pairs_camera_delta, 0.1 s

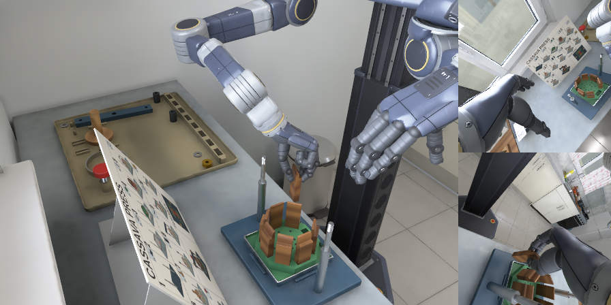R 152 51 914, 6 93 37, 97 -13 18, 9, tips 16 34 124, 24 58 125, 7 57 125, -10 43 56, -22 42 51. L 225 11 551, 1 81 59, 99 -9 10, 96, tips 15 12 123, 21 -106 124, 4 -106 125, -13 -107 122, -28 -104 102. Base. Camera 725, -1 -81 -59

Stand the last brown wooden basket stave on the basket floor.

R: position x=+27 y=+26 z=-37 rotation rx=-0.5 ry=-8.0 rz=-5.8 grip=-9 thumb thumb_x=+1 thumb_y=+15 thumb_z=-5 index index_x=-1 index_y=-7 index_z=-3 middle middle_x=-1 middle_y=-8 middle_z=-4 ring ring_x=+0 ring_y=-1 ring_z=+0 little little_x=+0 little_y=+0 little_z=+0 | L: position x=+1 y=+0 z=+0 | base forward=+0 left=+0 turn_left=+0.0
